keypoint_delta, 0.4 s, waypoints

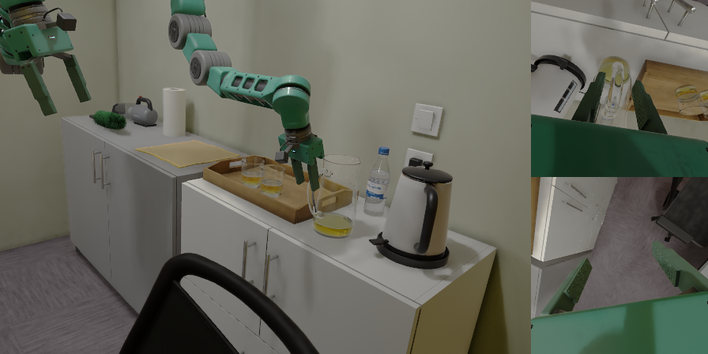R -369 140 795, 33 94 3, -14 8 -99, 104. L 135 346 998, 27 94 21, -61 0 79, 44. Base. Camera 499, 2 31 95, 100 -7 0

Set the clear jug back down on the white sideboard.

R500500500 L489416488502497504502499504 B500500500
